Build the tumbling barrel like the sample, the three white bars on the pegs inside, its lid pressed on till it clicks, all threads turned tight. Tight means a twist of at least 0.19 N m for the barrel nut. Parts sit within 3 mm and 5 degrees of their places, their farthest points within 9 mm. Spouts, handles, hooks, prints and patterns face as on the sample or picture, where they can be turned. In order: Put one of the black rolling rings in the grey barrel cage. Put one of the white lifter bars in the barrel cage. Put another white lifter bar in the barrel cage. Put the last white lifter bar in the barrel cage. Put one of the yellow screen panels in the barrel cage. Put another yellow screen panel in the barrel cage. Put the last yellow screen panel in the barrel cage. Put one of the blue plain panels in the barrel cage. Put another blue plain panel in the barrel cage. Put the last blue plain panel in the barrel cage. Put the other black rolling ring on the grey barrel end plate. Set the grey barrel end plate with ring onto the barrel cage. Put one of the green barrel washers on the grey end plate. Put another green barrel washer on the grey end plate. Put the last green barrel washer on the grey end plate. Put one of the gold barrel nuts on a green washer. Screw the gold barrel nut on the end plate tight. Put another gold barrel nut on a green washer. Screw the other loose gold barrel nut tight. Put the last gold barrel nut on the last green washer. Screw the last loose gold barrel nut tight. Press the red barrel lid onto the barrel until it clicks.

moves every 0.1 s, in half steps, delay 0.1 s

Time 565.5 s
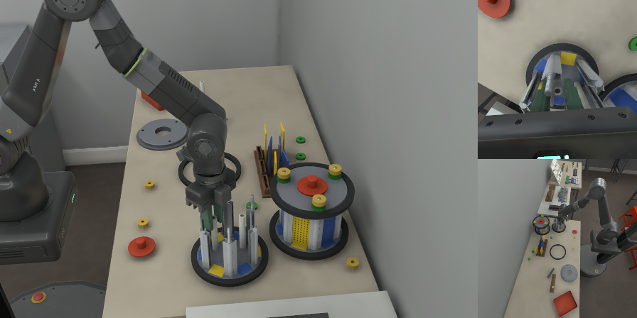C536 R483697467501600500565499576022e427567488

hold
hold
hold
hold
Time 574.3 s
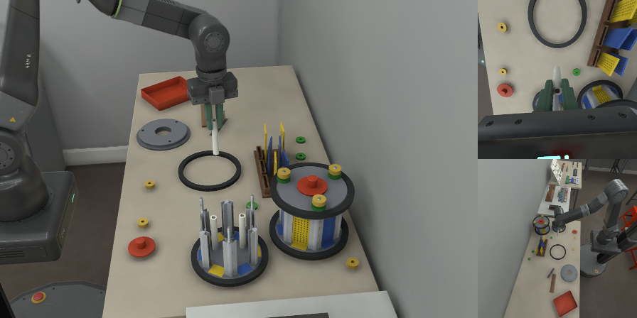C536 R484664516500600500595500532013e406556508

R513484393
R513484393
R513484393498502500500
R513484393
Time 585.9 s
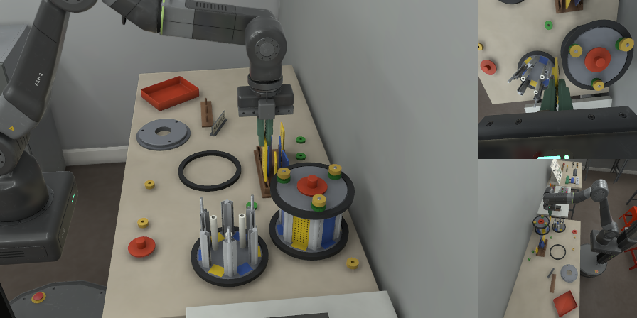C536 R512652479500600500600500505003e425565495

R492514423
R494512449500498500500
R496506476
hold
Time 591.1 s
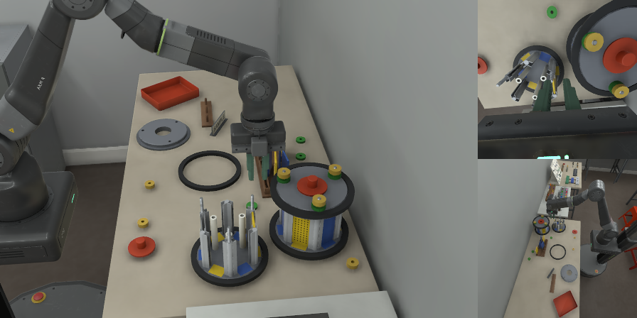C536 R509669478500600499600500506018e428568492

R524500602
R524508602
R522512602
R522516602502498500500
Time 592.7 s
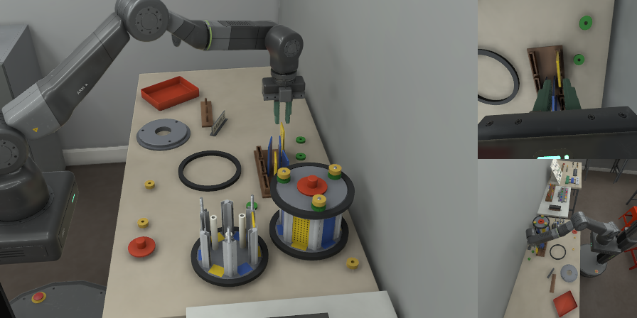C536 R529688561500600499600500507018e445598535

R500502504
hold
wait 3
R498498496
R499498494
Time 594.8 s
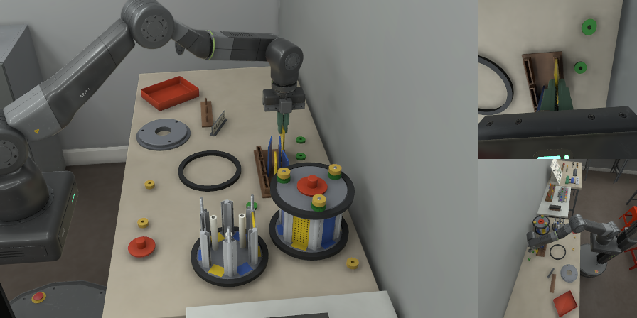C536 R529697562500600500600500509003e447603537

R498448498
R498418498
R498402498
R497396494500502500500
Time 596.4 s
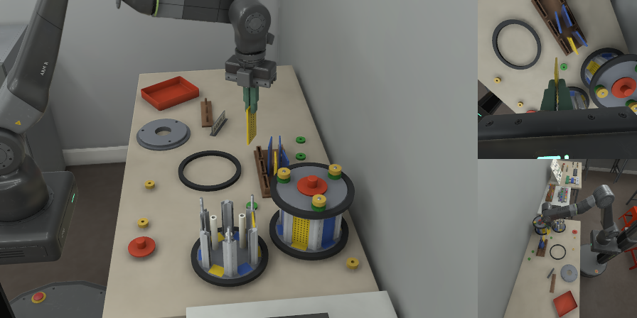C536 R505655520500600500590500456003e418563510

R445492409500534500500
R445494407498534500500
R445496407498534500500
R445500409500534500500
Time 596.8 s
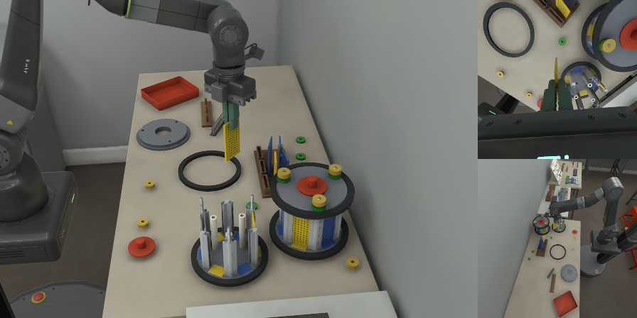C536 R493654500500600500575500434003e408556501

R449502415500532500500
R461506435498524502500
R473506458498516502500
R486504481500508500500
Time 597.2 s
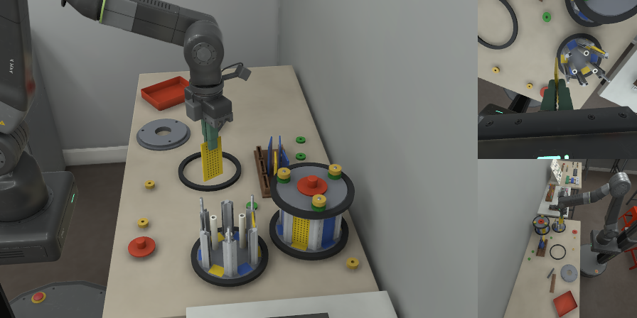C536 R483654482500600500558500419003e401553494

hold
R498500500
hold
hold
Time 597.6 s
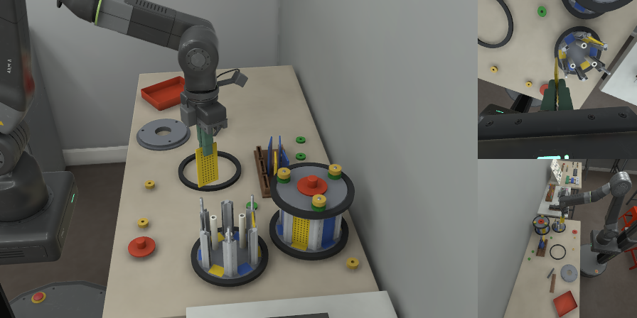C536 R481655479500600500555500416003e400553493

hold
R498498502
R498498504
hold
hold
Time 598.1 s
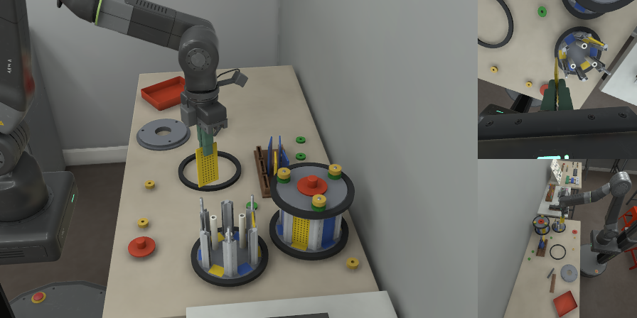C536 R481655480500600500555500417003e400553494

hold
R507510485
R514522473498502500500
R514540477
R505552488
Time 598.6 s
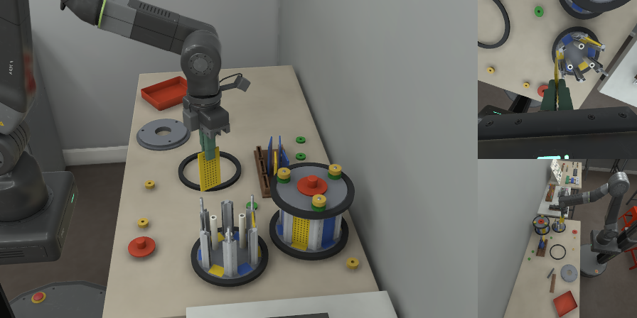C536 R483658477500600500555500416003e403554493

R500548494
R498534498
R498524500
R498518502
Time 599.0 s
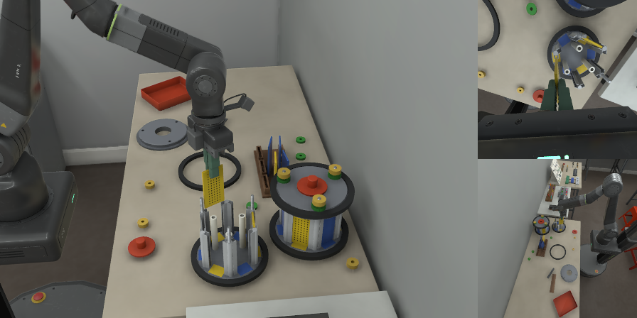C536 R484668475500600500554500416003e409556492

R498510502
hold
hold
hold
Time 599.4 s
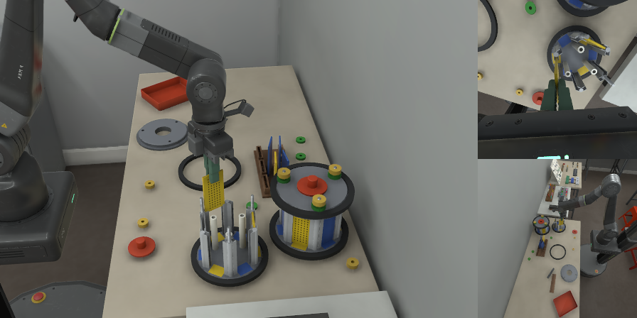C536 R484670475500600500554500416003e411557492

R498520500
R498542500
R498562500
R498574500
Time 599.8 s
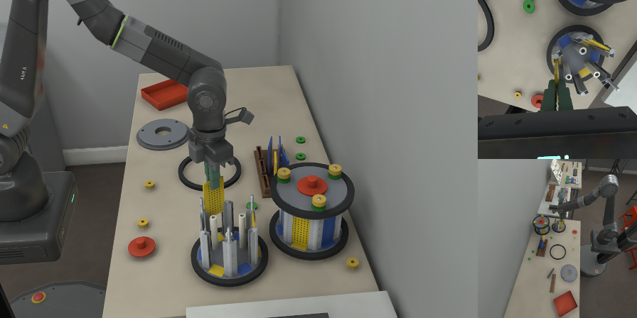C536 R484677475500600500554500416003e413558492

R498574500
R498566500
R498546500
R498526500500500500510
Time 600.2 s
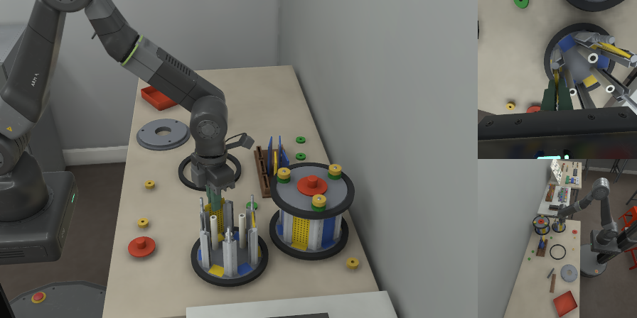C536 R484691475500600500554500416003e423564492

R498510502
hold
R498500500
hold
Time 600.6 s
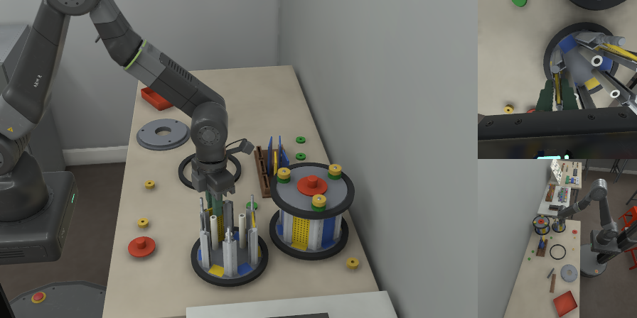C536 R484695475500600500554500416013e425566492

hold
hold
hold
hold
R498474502
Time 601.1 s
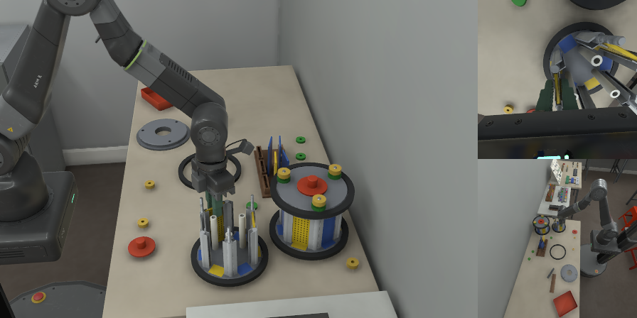C536 R484695475500600500554500416013e426566492

R500452504500498500505
R509448517500490500500
R523458532500482500500
R536472549500474500500
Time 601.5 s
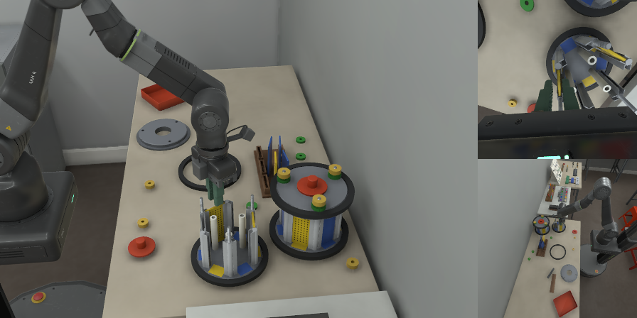C536 R485686478500600500559500419018e421563493

R543486560500468500500
R549494566500464500500
R549498566500462500500
R547500564502464498500
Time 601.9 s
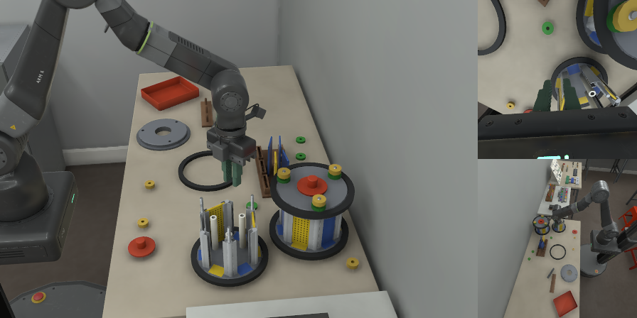C536 R496683491500600499577500436018e424565499

R547502564502464498500
R547504566500464500500
R549506566500464500500
R549506564500464500500
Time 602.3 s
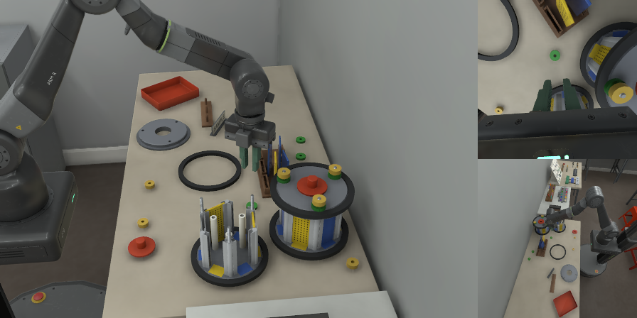C536 R506684505500600500591500459018e430571506

R547508564500464498500
R547510566500464498500
R545512562502466500500
R538514549502472500500
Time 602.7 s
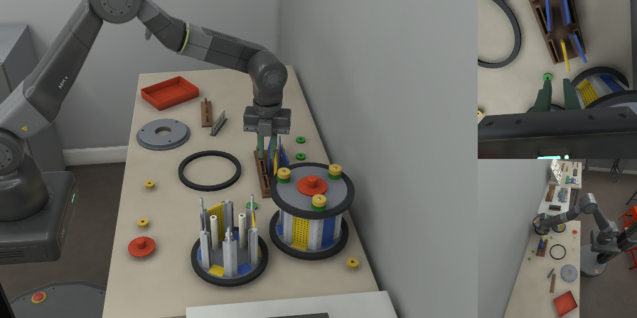C536 R517686520500600499599500486018e437578513

R525514534500480500500
R512508519500490498500
hold
hold
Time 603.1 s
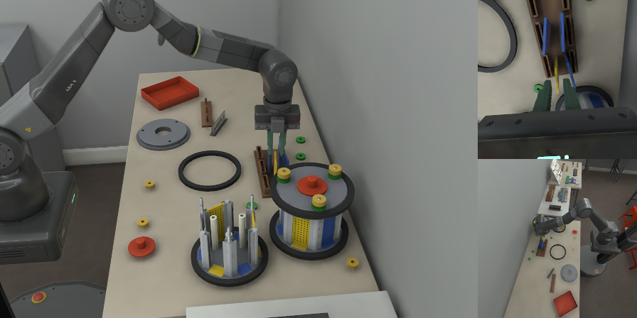C536 R522689526500600500600500498018e442585518

R498498498500500500500
R498498498
R498500498
R498510498
R498524498
R498534498
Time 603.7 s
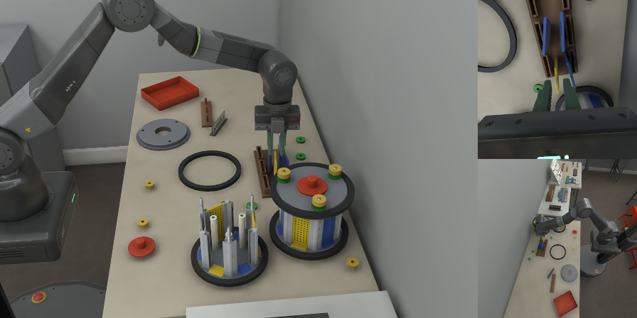C536 R522690526500600500600500498018e442585518

R496536498502500500482
R496524498
R498508498500500500500
hold
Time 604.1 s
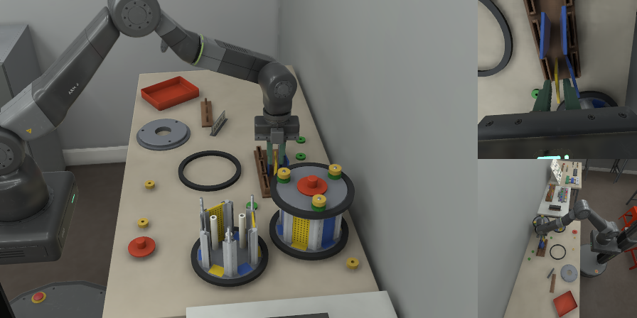C536 R522697526500600500600500498018e444588518

hold
hold
hold
R498476500
R498452498
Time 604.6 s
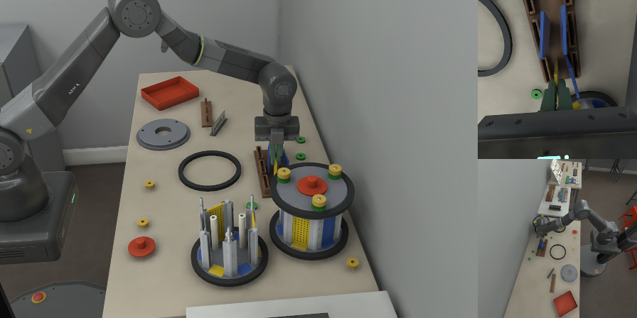C536 R522697526500600500600500498003e444588518

R493434491500496500500
R488426479500490500500
R478426456500480500500
R467434435500472500500
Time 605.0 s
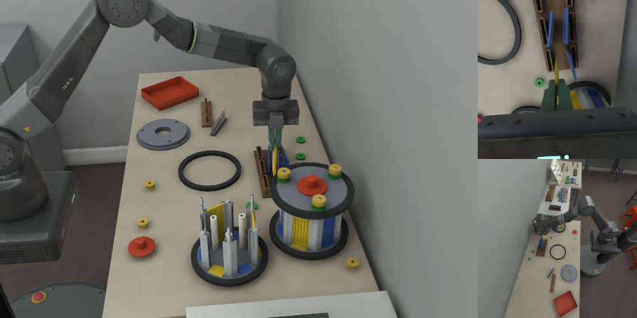C536 R521682523500600500600500504003e440582516

R464442425500468500500
R462446423500466502500
R460448422500464502500
R460450424500464500500
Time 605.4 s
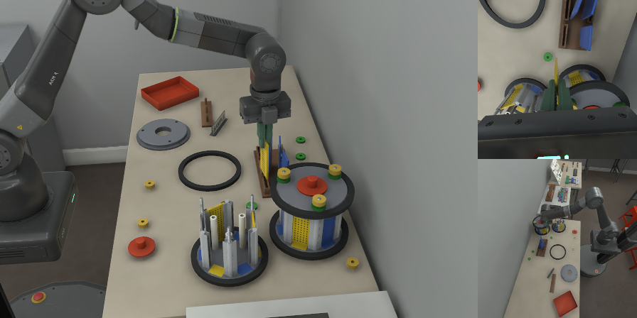C536 R513670506500600500596500529003e431571507

R460454424498466500500
R460456422498466500500
R462458423500466500500
R462462425500466500500
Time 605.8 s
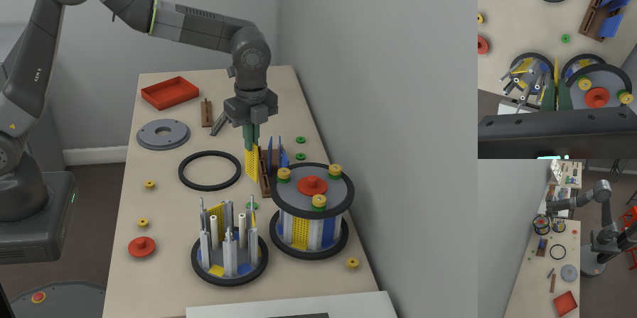C536 R504660489500600500585500553003e421563499

R460464424500466500500
R460466424498464502500
R460472422498464502500
R462478425500466500500
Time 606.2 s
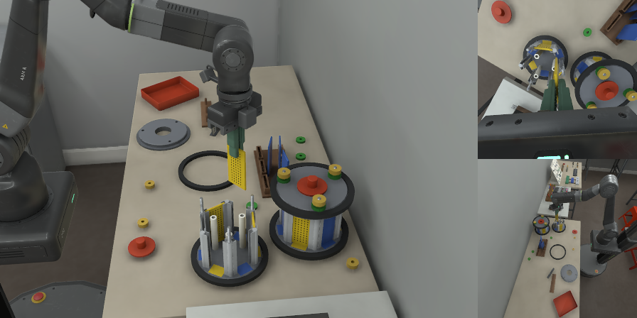C536 R496653473500600500568500574003e414558492

R462488427500468500500
R463502433498468500500
R474518452498478500500
R486524475500488500500
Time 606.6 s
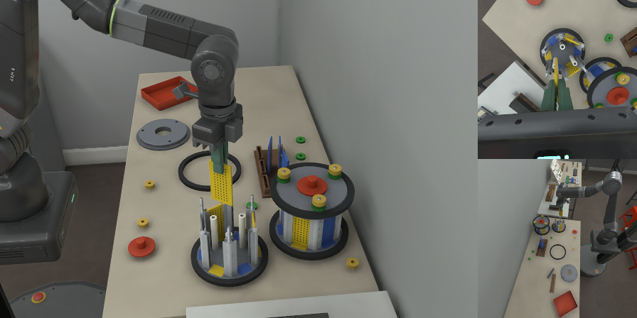C536 R489652457500600500548500588003e409556486

R493518491
hold
hold
hold
R491510485
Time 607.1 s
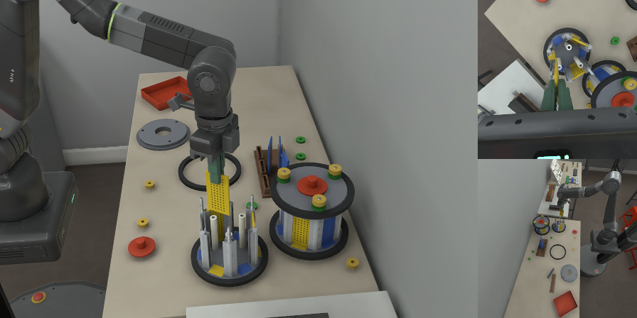C536 R488655455500600500546500589003e409557485

R484522473
R486540475
R491552487
R496548496
